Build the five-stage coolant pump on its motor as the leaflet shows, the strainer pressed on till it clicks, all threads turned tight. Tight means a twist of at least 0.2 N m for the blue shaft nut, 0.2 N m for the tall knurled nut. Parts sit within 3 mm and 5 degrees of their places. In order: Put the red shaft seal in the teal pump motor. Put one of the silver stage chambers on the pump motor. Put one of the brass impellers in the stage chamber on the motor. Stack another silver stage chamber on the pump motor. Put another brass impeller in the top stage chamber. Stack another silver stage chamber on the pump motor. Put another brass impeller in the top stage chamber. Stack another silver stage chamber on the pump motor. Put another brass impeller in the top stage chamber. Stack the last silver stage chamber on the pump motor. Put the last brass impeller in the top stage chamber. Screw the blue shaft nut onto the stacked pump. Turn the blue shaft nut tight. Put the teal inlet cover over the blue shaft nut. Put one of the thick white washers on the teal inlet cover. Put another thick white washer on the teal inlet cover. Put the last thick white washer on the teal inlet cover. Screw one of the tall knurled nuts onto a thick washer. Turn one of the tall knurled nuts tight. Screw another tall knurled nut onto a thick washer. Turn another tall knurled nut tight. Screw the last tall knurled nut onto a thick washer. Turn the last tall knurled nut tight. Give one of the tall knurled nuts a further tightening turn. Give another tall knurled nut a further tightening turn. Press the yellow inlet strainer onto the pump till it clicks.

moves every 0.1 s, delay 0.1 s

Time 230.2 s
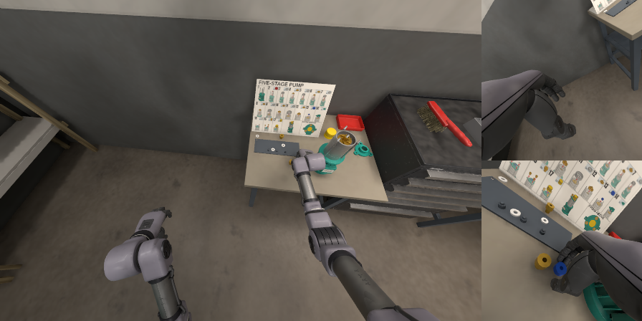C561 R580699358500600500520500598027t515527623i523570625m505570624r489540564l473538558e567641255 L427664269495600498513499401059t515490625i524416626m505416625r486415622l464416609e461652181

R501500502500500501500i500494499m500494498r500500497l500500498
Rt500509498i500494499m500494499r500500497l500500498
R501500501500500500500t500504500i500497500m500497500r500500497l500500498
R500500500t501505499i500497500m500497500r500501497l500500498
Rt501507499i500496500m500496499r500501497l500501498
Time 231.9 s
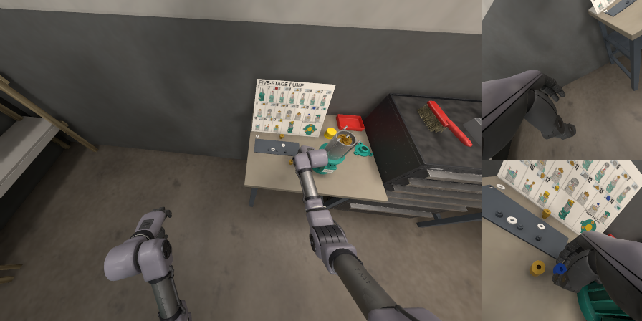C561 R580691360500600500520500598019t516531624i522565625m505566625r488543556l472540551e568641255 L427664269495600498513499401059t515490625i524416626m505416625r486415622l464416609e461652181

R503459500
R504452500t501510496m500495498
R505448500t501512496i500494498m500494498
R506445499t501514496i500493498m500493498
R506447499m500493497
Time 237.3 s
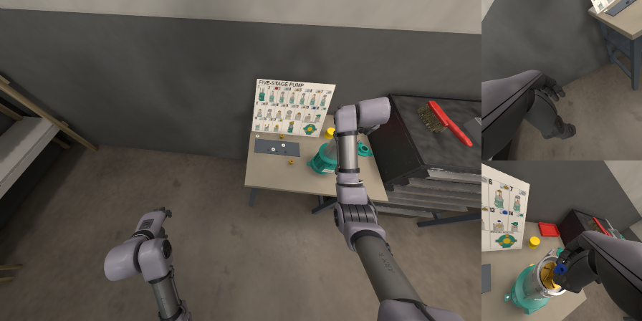C561 R611632356499600500588500547016t515532623i522563625m505565625r488543556l472540551e578622275 L427664269494600498513499401059t515490625i524416626m505416625r486415622l464416609e462652182

R501500501499545499500t504529488i499487496m500486495
R501500501500534499500t501510497i500496499m500495498r500500501l500500501
R501501500500516499500t500499500i500500499m500500499
R502502499500484500500i500501500m500500499
R502503499499457501500t501500500i500501500m500501500
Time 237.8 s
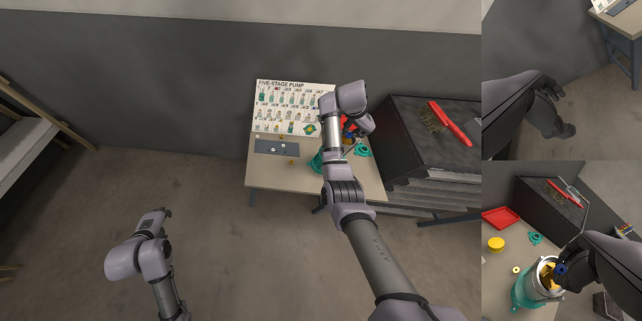C561 R612632356501600500600499495020t514530624i522564625m505566625r488543556l472540552e572615281 L427664269495600498513499401059t515490625i524416626m505416625r486415622l464416609e462652181

R502503497499443500500t501500499i500501500
R501501498500440500500t499499499i500503500m500503500
R501499499501439500500i500503500
R500498500501440500500t499500500m500501500
R500498499501439501500i500499500
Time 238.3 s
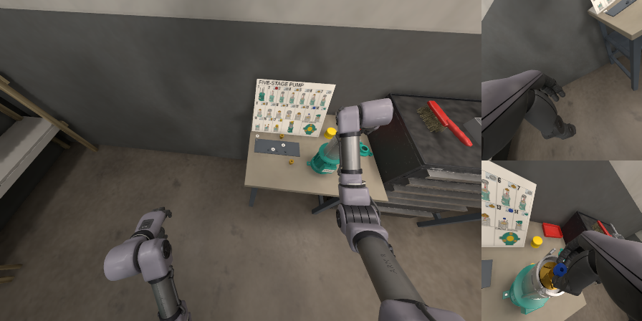C561 R612633356501600499557500582027t515526623i522567625m505568624r488543557l472540552e593625264 L427664269495600498513499401059t515490625i524416626m505416625r486415622l464416609e461652182

R499499499500439501500i500499500
R499498499500439501500
R500498500501440501500
R501498500501441502500
R501499500501442502500t500499501i500500501m500500501r500497509l501497508
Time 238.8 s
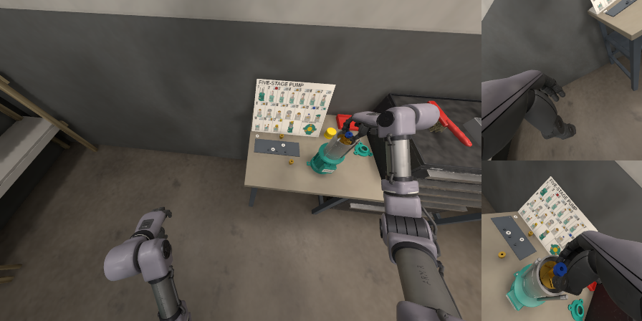C561 R612633355502600499454502589025t515527623i522567625m505568625r488543557l472540552e609613264 L427664269495600498513499401059t515490625i524416626m505416625r486415622l464416609e461652181

R499498500501451501500t500502501i500501501m500496501
R499498500501462501500i500501500
R500500500500467500500t501505500m500495500
R500500500500471500500t501507498i499494499m500496498
R499499499500483500500t502522492i499486496m500490495r500501498l500500498
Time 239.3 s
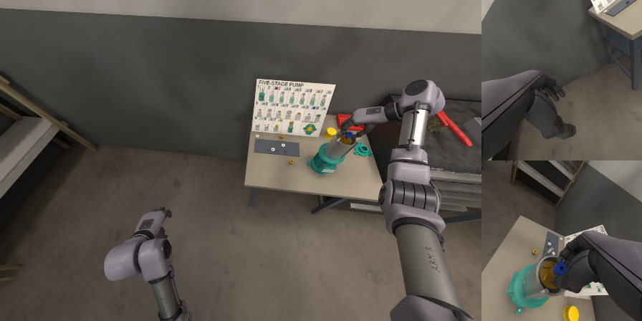C561 R612633355500600501405500531021t515530624i522568625m505564626r489540565l473537560e599593282 L427664269495600498513499401059t515490625i524416626m505416625r486415622l464416609e462652181

R499500499500497499500t504535484i498480494m500484492r500500497
R500500499499513499500t505539481i498480493m500483492r500500497l500500497
R500500500499525500500m500483492r500500497
R500500500500529500500r500500497l500500498
R500500500501534500500t507534484i499482494m500484493r500500497l500500498
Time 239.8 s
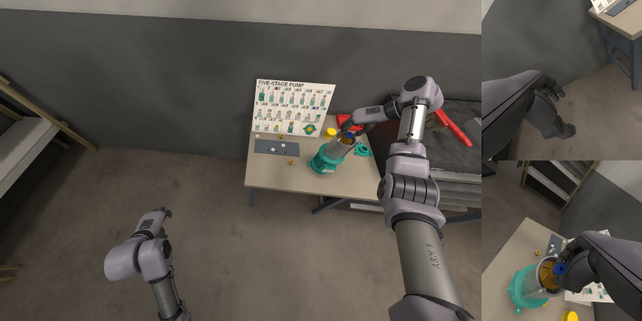C561 R612633355500600500410500544017t513532624i522564625m505562624r489540561l473537556e604602275 L427664269495600498513499401059t515490625i524416626m505416625r486415622l464416609e461652181

R500500500500545500500t507531487i499484495m500486494r500501497l500500498
R499500500500554500500t506523491i499488496m500490496r500501497l500501498
R499501501500558500500t505520493i499489497m500492497l500501498
R499501501501558500500r500501498l500501498
R499500501501557500500l500501498
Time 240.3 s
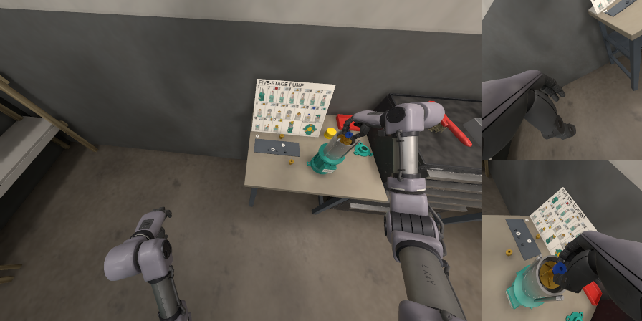C561 R612633355501600499467501595017t514531624i522565625m505562624r488541557l473538553e610616260 L427664269495600498513499401059t515490625i524416626m505416625r486415622l464416609e461652182

R499500502500557500500
R500501502500559500500t504522492r500501499l500501499
R500500502499559500500t504524492l500501499
R500500502499560500500
R500500502499559499500
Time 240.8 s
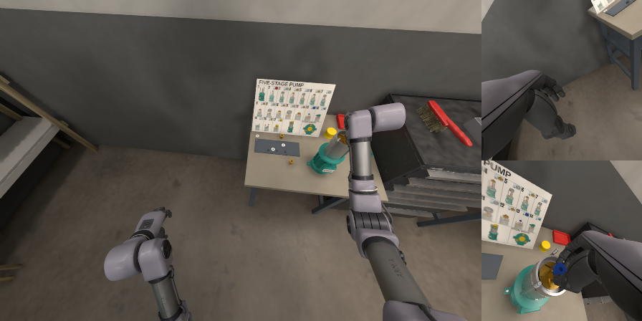C561 R612633355499600501565500576017t514530624i522564625m505561624r488543555l472540551e589626267 L427664269494600498513499401059t515490625i524416626m505416625r486415622l464416609e462652182

R501500502498559499500t505523492
R501500502498551499500t503514496i500494499m500496499
R500500501499535499500t501503500i500499500m500499500
R500500501499508499500t501500500i500501500m500501500
R500501501499476500500t501500500
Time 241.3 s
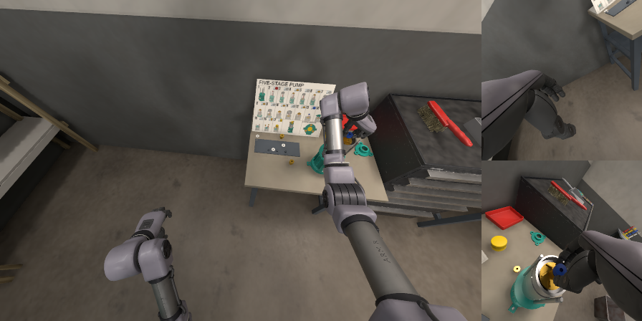C561 R613633356500600501600500492020t512528625i522563625m505562625r488543555l472540551e572614282 L427664269495600498513499401059t515490625i524416626m505416625r486415622l464416609e462652181

R499501501499451500500i500502500m500501500
R499500499499441500500t501500500i500502500
R500500499499441500500t500497499i500504500m500503499
R500499500500440500500t501497499i500504500m500505500r500498504l500499504
R500499500500440501500r500499505l501498505
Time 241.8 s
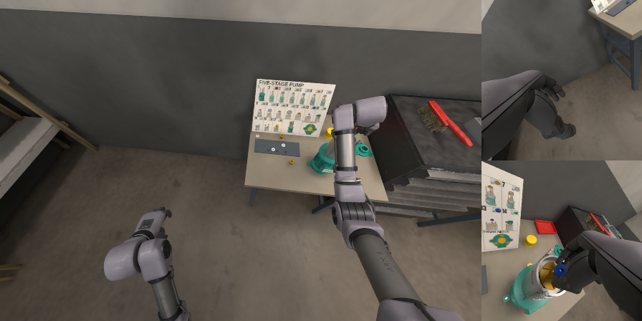C561 R612633356501600499568500573026t513525624i522567625m505565624r488543555l472540551e589626266 L427664269495600498513499401059t515490625i524416626m505416625r486415622l464416609e461652181

R499500499500440501500t501500500r500500506l501498506
R500500499500441501500r500499506l500499504
R500499499500442501500m500501500l500500503
R501499499500440502500r500499504l500500502
R501498500500441502500
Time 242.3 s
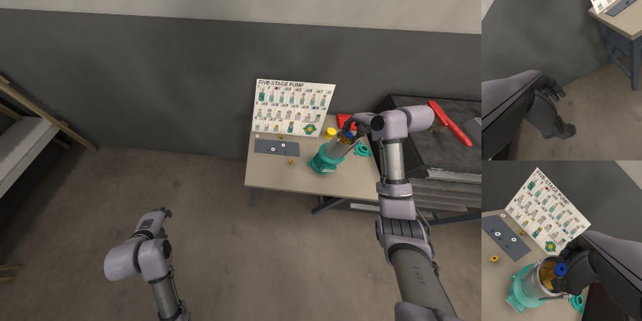C561 R612633355502600500468501595030t515524624i522569625m505569625r489540564l473538558e610615261 L427664269495600498513499401059t515490625i524416626m505416625r486415622l464416609e461652181

R501498500500443502500t500502500i500497500m500498500
R500498501500454501500t500504500i500495500m500496500
R500499500500464500500t500504500i500495500m500496500
R500500499500468500500t500504500i500499500m500496500
R500499499500475500500t500503500m500496500
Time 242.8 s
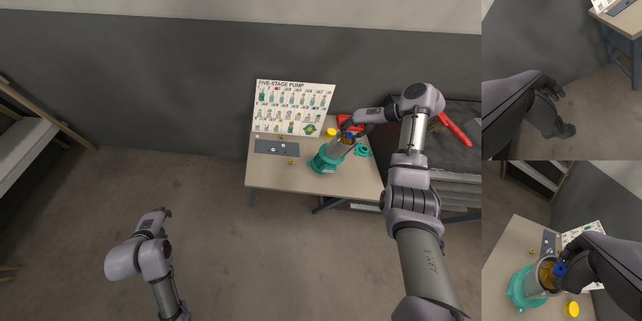C561 R612633355500600501407500537023t515528624i522566626m505566625r489540566l473538559e601596280 L427664269495600498513499401059t515490625i524416626m505416625r486415622l464416609e462652181

R499499500500487500500t501507499i500494499m500497499
R500500500499502499500t502523492i499486496m500490495r500500497l500500498
R500501500499517499500t503529489i499484495m500488494
R500501500500527500500t503527489i499486495r500500497l500500497
R500500500501529500500t504530488i499483494m500487495r500500497
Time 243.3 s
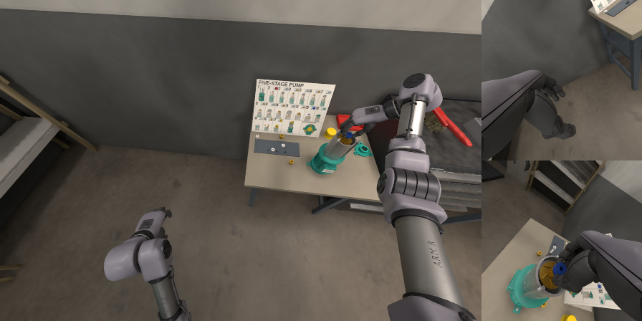C561 R612633355501600500407501536018t514531624i522564625m505563624r489541563l473538557e603600277 L427664269495600498513499401059t515490625i524416626m505416625r486415622l464416609e461652181

R500500500500537500500t505532486i498481493m500485494l500500498
R499500500500548500500t506534484i498480493m500484493r500500497l500500498
R499501500500555500500t505529488i499483494m500487494r500500497l500500498
R499501500501558501500m500488495l500501498
R499500501501558501500t505527489i499484494m500489495r500501497l500501498
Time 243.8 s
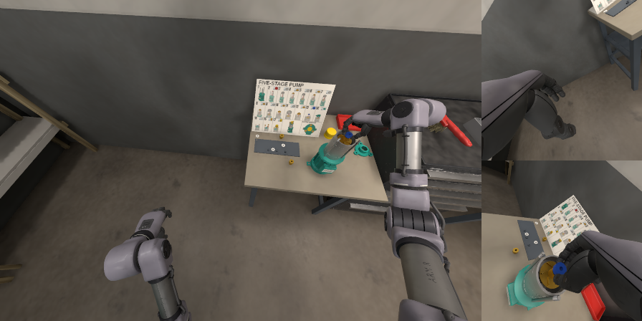C561 R612633355501600499463501593017t514531624i522564625m505562624r488541559l473538554e610617259 L427664269495600498513499401059t515490625i524416626m505416625r486415622l464416609e461652182

R499500502500558500500t505524491i499486495m500490496l500501498
R500501502500559500500t505522492i499487496m500491496
R500500502500559499500t504521493i499488497m500493497r500501499l500501499
R500500502499559499500t504520494i499489497
R500500502499559499500m500494498r500501499l500501499
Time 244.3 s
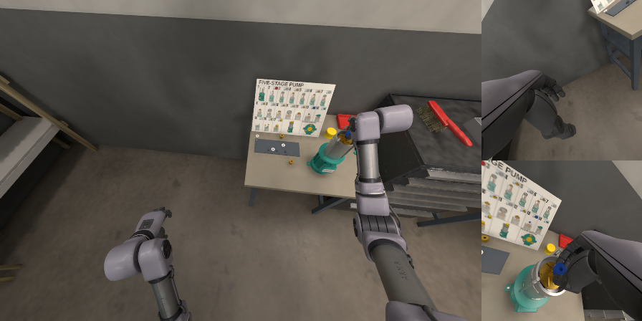C561 R612633355499600501563500578018t514529624i522563626m505561624r488542556l472539551e587626268 L427664268494600498513499401059t515490625i524416626m505416625r486415622l464416609e462652182

R500501502499558499500i499490497m500495498
R500501502499559499500t504520493i499491497
R500500502499544499500t504520494
R500500501499521499500t505521493
Rt506526491i499489496m500492497
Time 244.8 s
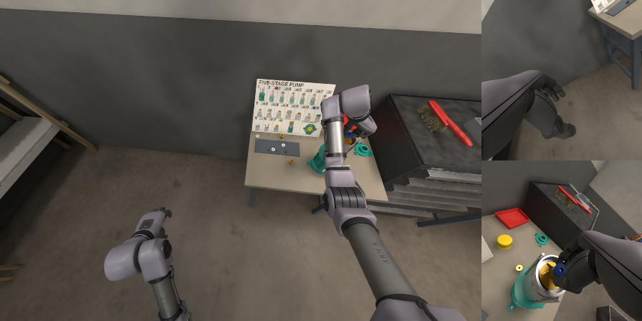C561 R612633356500600501600500499018t513529624i522562625m505562624r488543555l472540551e572615281 L427664269494600498513499401059t515490625i524416626m505416625r486415622l464416609e462652182

Rt506528490i499488496
R500500501500500500500
hold
hold
R501500501t507528490
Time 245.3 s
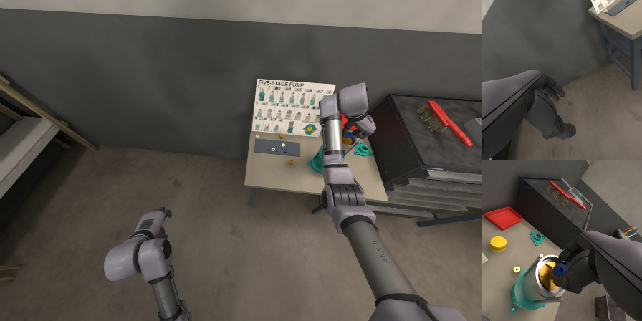C561 R612633355500600501600500497018t513529624i522562625m505561624r488543555l472540551e572615281 L427664269495600498513499401059t515490625i524416626m505416625r486415622l464416609e461652182

hold
R501500501499502500500t504516495i499493498m500495498
R501500502498507500500t500502500i500499500m500499500
R501500502498497501500t499500500i500501500m500501500
R500500502499471501500t500500499
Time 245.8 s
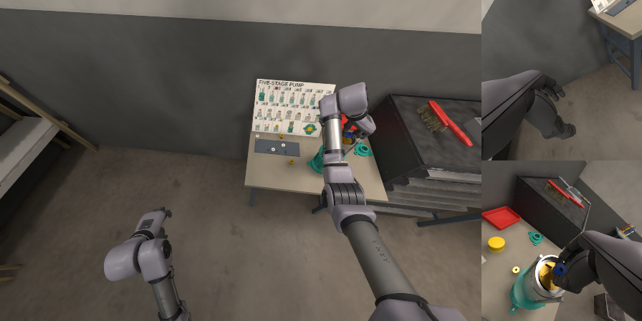C561 R612633356501600500600499492020t513527625i522563626m505562625r488543555l472540551e572614282 L427664269495600498513499401059t515490625i524416626m505416625r486415622l464416609e462652182

R499501500499450500500i500501500m500501500
R499501498499443500500t501500500i500502500m500501500
R499500499500441500500t500497500i500505500m500505500
R500499500500439500500t501497500m500505500r500498505l500498504
R500499500500439501500r500499505l500499504
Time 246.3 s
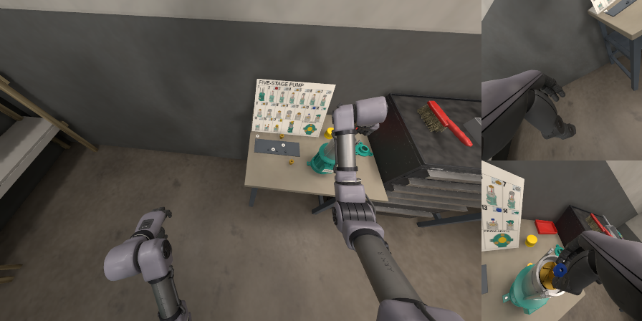C561 R612633356501600500567500574027t513525624i522567625m505566625r488543556l472540551e590626266 L427664269495600498513499401059t515490625i524416626m505416625r486415622l464416609e461652182

R500499499500440501500t501500500r500499505l500499505
R500499499500440501500i500501500r500499505l500499505
R500499499500441501500r500499505
R501499500500441502500l500499503
R501499500500440502500r500500502
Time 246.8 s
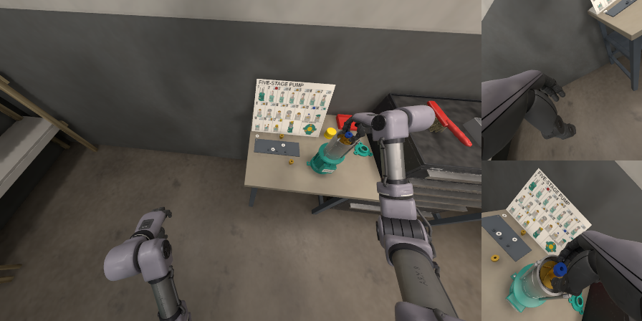C561 R612633355502600499476501597030t514524624i522569625m505569625r489540564l473538558e609618259 L427664269495600498513499401059t515490625i524416626m505416625r486415622l464416609e461652181

R501498500500445502500t501503500i500496500m500498500
R500498500500456501500t501504500i499495500m500496500
R500499500500466500500t500504500i499494500m500496500
R500500500500469500500t500504500i500499499m500496500
R500500499500475500500t500503500i500500499m500501500
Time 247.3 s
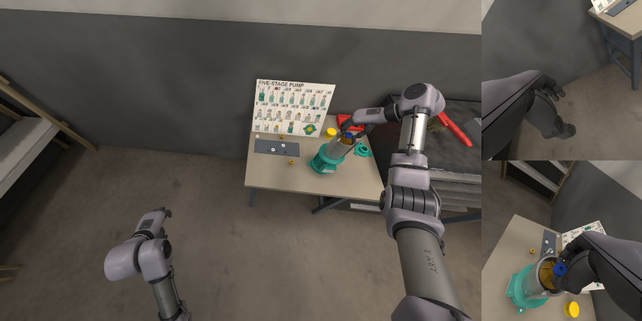C561 R612633355500600500407500538023t515528624i522566626m505565625r489540566l473537560e601596280 L427664269495600498513499401059t515490625i524416626m505416625r486415622l464416609e462652181

R499499499500486500500t500499500i500498499m500501500
R500500500500502499500t501515495i499490498m500493497r500500499l500501499
R500501501500518499500t503530488i499483495m500485494r500500497l500500497
R500501500500527500500t503533486i499482494m500484493
R500500500500529500500t504535484i498480493m500483493r500500497l500500498
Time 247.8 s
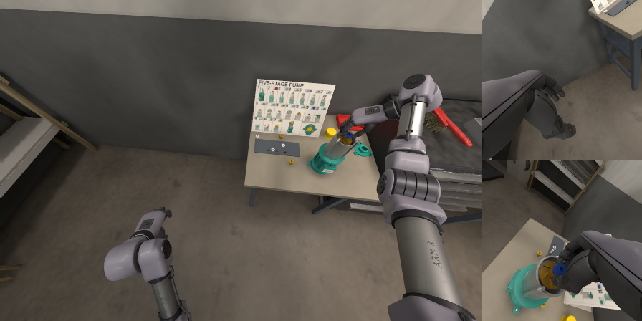C561 R612633355501600501407500537017t515531623i522563625m505563624r489540564l473538558e603601277 L427664268495600498513499401059t515490625i524416626m505416625r486415622l464416609e461652181

R501501501500537500500t505537482i498480492m500483492r500500497l500500498
R500501501500549500500l500500498
R500501501500556500500t504535484i499482493m500484493r500500497l500500498
R500501501501558500500t504532486i499483494m500485494l500500498
R500501501501559500500t503529487i499485494m500487494r500501497l500501498
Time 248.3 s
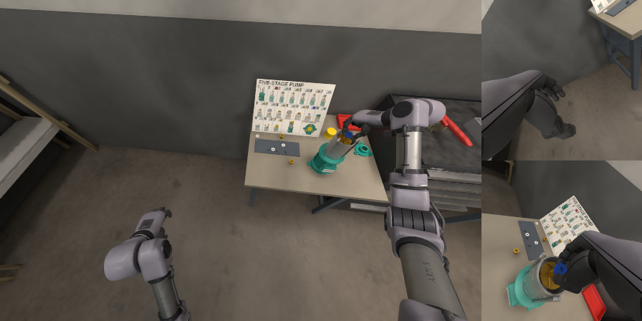C561 R612633355501600499462501592017t515531624i522562625m505563624r489540559l473537554e609617260 L427664269495600498513499401059t515490625i524416626m505416625r486415622l464416609e461652182

R501501501501560500500t503526489i499487495m500489495l500501498
R501501502501560500500t503524491i499488496m500490496r500501498l500501498
R501501501500558499500t503523491r500501499
R502501501500559499500t503525491r500501499l500501499
R502501501500560499500r500501499
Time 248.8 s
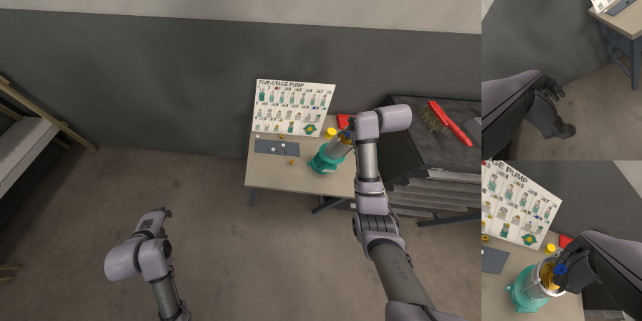C561 R612633356500600500553500585018t515530624i522562625m505563624r488542557l473539552e593626265 L427664269494600498513499401059t515490625i524416626m505416625r486415622l464416609e462652182

R501501501499560499500t503529489i499487496m500489496l500501499
R501501500499559499500t503528489i499488496m500490496
R501500500499547499500t502514496i500494498m500495498
R501500500500529499500t501500500i500501500m500499500l500500501
R501501500500499499500t501499500m500500499
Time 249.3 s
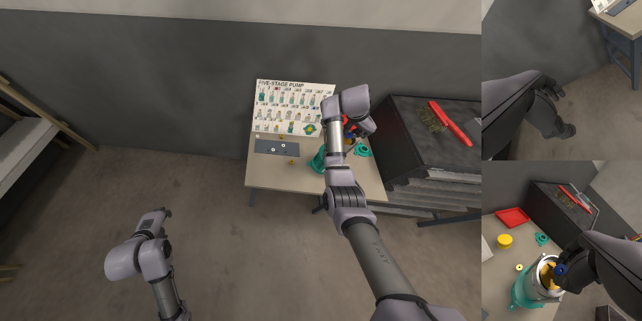C561 R612633356499600500600501501018t514529624i522562625m505563625r488543556l472540551e573615281 L427664269494600498513499401059t515490625i524416626m505416625r486415622l464416609e462652181

R500501500500467500500i500501500
R500501499500447500500t501500500i500501500m500501500
R500500498500441500500t500499500i500502500m500502500
R500500499500439500500t499497500i500504500m500504501
R500499500501440500500m500503500
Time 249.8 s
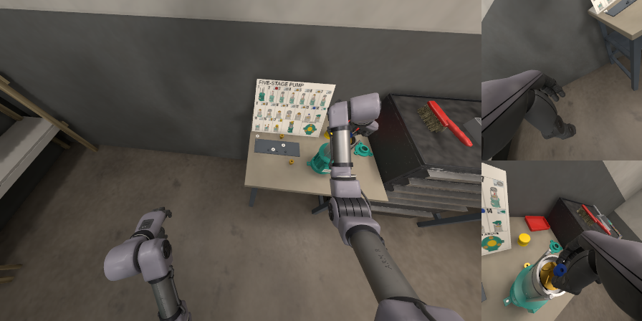C561 R612633356500600499579501562024t515526624i522565625m505565624r488543556l472540552e586625269 L427664269495600498513499401059t515490625i524416626m505416625r486415622l464416609e461652181

R499499499501440500500
R499499499501439501500r500499501l500499501
R500499499500440501500i500501500m500501500r500499505l500498504
R500498499500441502500t500501500m500501501r500497506l500499505
R501498499500440502500i500501500m500501501r500498506l500499505
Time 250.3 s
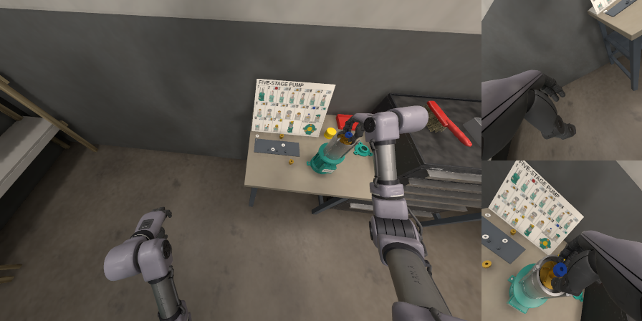C561 R612634355502600499493501600029t515524624i522568625m505568624r488542557l473539553e606620259 L427664269495600498513499401059t515490625i524416626m505416625r486415622l464416609e461652182

R501498500501440502500t501500500r500499506l500499504
R501499500501447501500t500503500i500497500m500497500
R499499501501459501500t500504500i500501500m500495500
R500499500500466500500t500504500m500495500
R500499500500469500500t500504500m500496500
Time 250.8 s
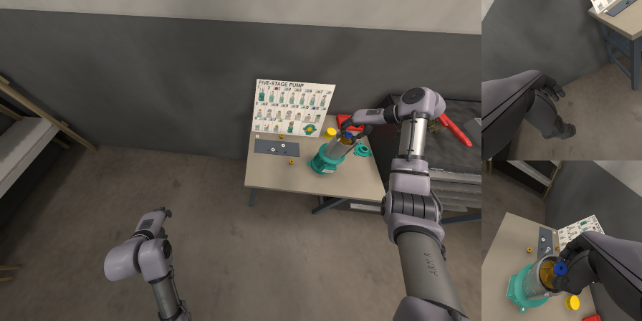C561 R612633355500600501411500546024t515527624i522568625m505565625r489540566l473537559e603600277 L427664269495600498513499401059t515490625i524416626m505416625r486415622l464416609e461652181

R499499500500477500500t500504500m500500499
R499500499500489500500t500502500i500499500m500498499
R501501499499506499500t502518494i499491498m500491496r500500498l500501499
R501501500499520499500t504532486i499484495m500483493r500500497l500500497
R500501499500527500500t505538481i499482494m500480491r500500497
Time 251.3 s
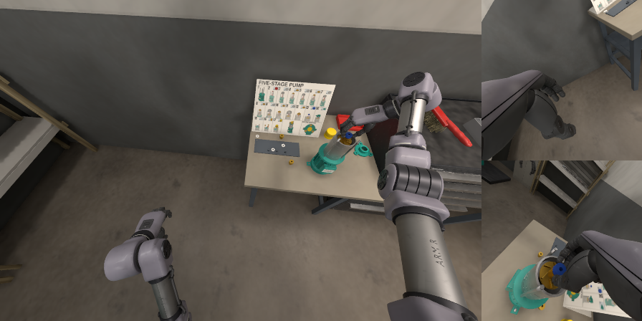C561 R613633355500600500404500529018t515531624i522566624m505563625r489540565l473538558e601597280 L427664269495600498513499401059t515490625i524416626m505416625r486415622l464416609e461652181

R499501499500530500500t505536482r500500497l500500498
R499501499500539500500t506536482i499482494m500480491r500500497l500500498
R498501500500550500500r500500497l500500498
R498501500501556501500t506534483i499484494m500482491r500500497l500500498
R498501501501557501500t505532485i499485495m500483492r500501497l500501498
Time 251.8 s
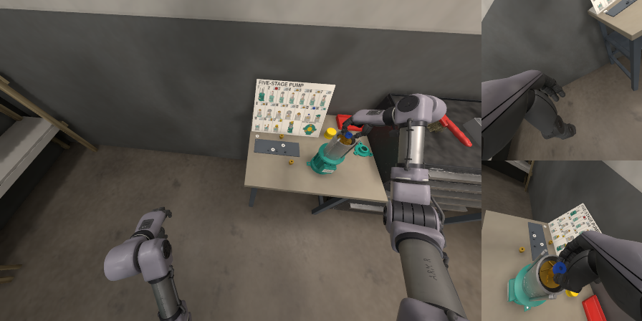C561 R612633355501600499447501585016t514532624i522565624m505562625r489540560l473537555e610614261 L427664269495600498513499401059t515490625i524416626m505416625r486415622l464416609e461652181

R498501501501559500500t505529487i499487496m500485493l500501498
R499501502501559500500t505528489i499488497m500486494r500501498l500501498
R499501502500558500500t505526489i499489497r500501499
R500501503500558500500t504526490i499490497m500487495r500501499l500501499
R500501503500558499500t504525490i499491497m500489495r500502499
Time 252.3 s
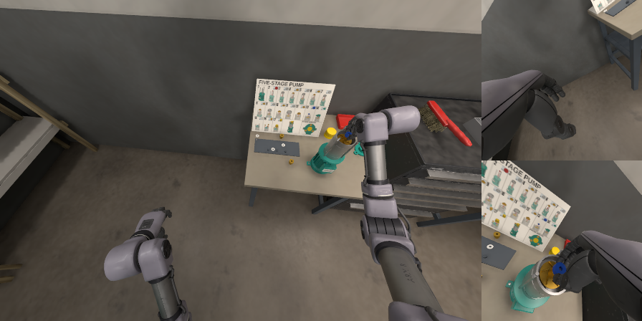C561 R612633355499600500548500588017t514531624i522565624m505561625r488542557l473539552e592626265 L427664269494600498513499401059t515490625i524416626m505416625r486415622l464416609e462652182

R500501502499559499500t504525491i499492498m500490496l500501499
R500501502499559499500i499493498
R501501502499557499500
R500500502499539499500
R501500502499517499500
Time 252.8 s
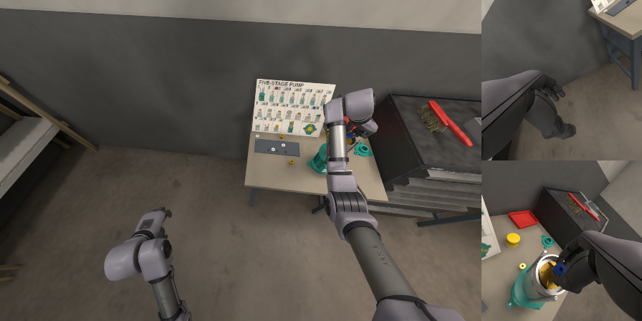C561 R612633355499600500600501504017t513530624i522564624m505561625r488543556l472540551e573615281 L427664269494600498513499401059t515490625i524416626m505416625r486415622l464416609e462652182

Rt506526490
hold
R501499501500500500500
hold
R501500501
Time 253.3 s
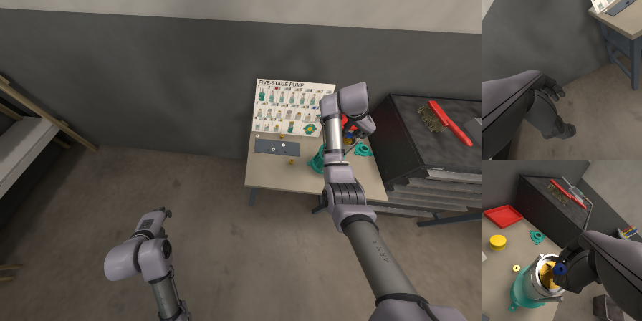C561 R612633355499600500600501497017t514531624i522564624m505561625r488543556l472540551e572615282 L427664269495600498513499401059t515490625i524416626m505416625r486415622l464416609e462652182

hold
Rt506525491
R501500502500503499500t503512497i500496499m500495498
R501500502500507499500t499500500i500500501m500500501
R501501502500493500500t499500500i500501500m500501500
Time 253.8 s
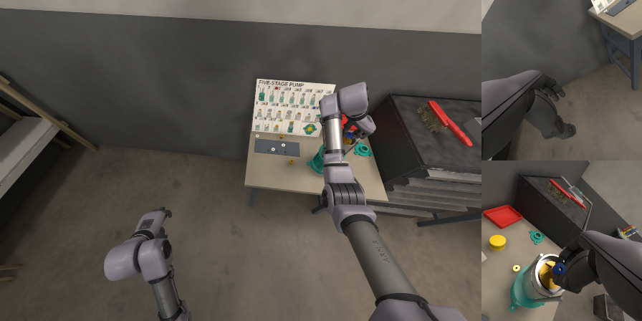C561 R612633355500600500600500495018t515530624i522564624m505561625r488543556l472540551e572614282 L427664269495600498513499401059t515490625i524416626m505416625r486415622l464416609e461652182

R501501502499466500500t500500499
R500502500500447500500t501500499i500501499m500500499
R500501500500442500500t501500500i500502500m500501500
R500500500500440500500t500498500i500504500m500503499
R501499500500441500500i500503500m500504499
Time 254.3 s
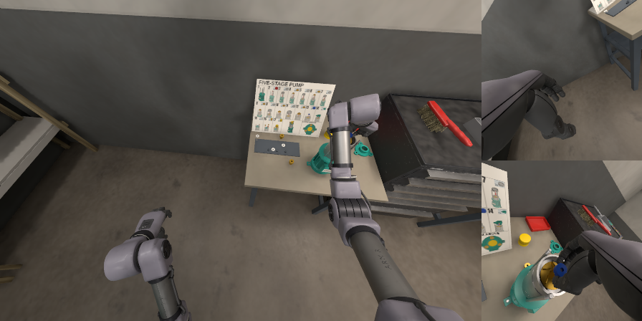C561 R612634356500600499585500553023t514526624i522566624m505564625r488543556l472540551e581624272 L427664269495600498513499401059t515490625i524416626m505416625r486415622l464416609e461652182

R500499499500440500500t500498500i500501500m500502500
R500499499500440501500m500503500r500499503l500499502
R500500499500441502500t501499500r500498505l500499504
R501499499500440502500t501500500i500500501m500502500r500497506l501498505
R502499499501441502500r500498506l500499505
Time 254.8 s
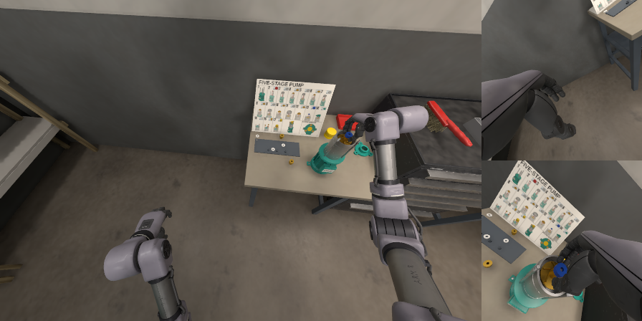C561 R612634355501600499483501598029t514524624i522568624m505568625r488542560l473539554e609617260 L427664269495600498513499401059t515490625i524416626m505416625r486415622l464416609e461652181

R502499500501440501500i500502501r500499506l500499505
R501499500501448501500t500503500i500498500m500497500
R499498501500458501500t500504500i500495500m500496500
R500499500500466500500m500496501
R501500500500470500500t500503500i499495500m500496500
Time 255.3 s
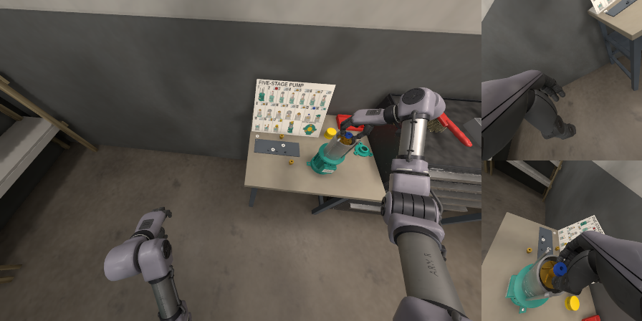C561 R612633355500600501414500551025t515527624i522567625m505567625r489540566l473537559e605604273 L427664269495600498513499401059t515490625i524416626m505416625r486415622l464416609e461652181

R500500499499479500500t500503500i500499500m500496500
R499499499499489500500t501508498i500494498m500495498r500500499l500500499
R500500500500505499500t502522493i499489496m500491496r500500497l500500498
R501501500500520499500t503529489i499485495m500488494l500500497
R500500500500528500500t503529488i499485495m500487494r500500497
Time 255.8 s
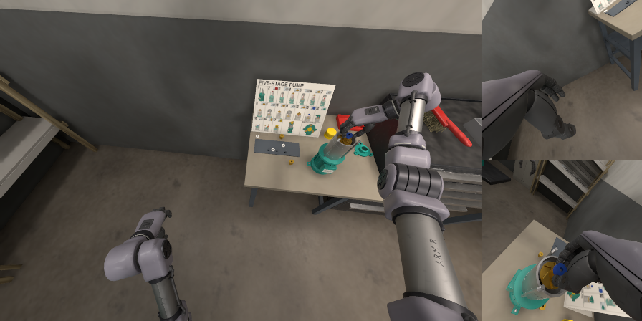C561 R612633355500600500404500529019t515530624i522563625m505563625r489540564l473537558e601598279 L427664269495600498513499401059t515490625i524416626m505416625r486415622l464416609e461652181

R500500500500530500500t504532486i499483494m500485493r500500497l500500498
R500500501500539500500t505534484i499482493m500483492r500500497l500500498
R500500501500550500500t505535483r500500497l500500498
R500500501501557500500t504533485m500484492r500501497l500500498
R500500502501559500500t504530487i499484494m500485493r500501497l500501498
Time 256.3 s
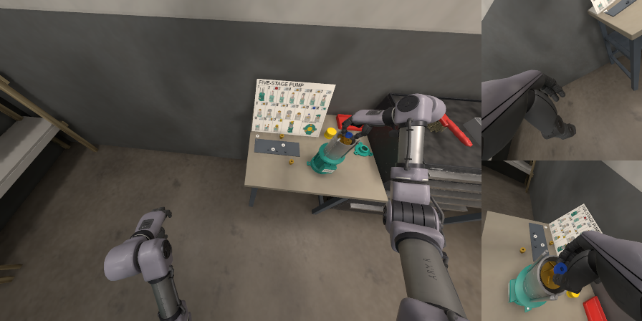C561 R612633355501600499438501579017t515531624i522563625m505563625r489540560l473537555e609611265 L427664269495600498513499401059t515490625i524416626m505416625r486415622l464416609e461652182

R500500502501558500500t503527489i499485495m500486494l500501498
R501500502501559500500t503525490i499487496m500488495r500501498l500501498
R501500502500559500500t503524490i499488496m500489495
R502500502499559499500t503523491i499489496r500501499l500501499
R502500502499559499500m500490496r500501499
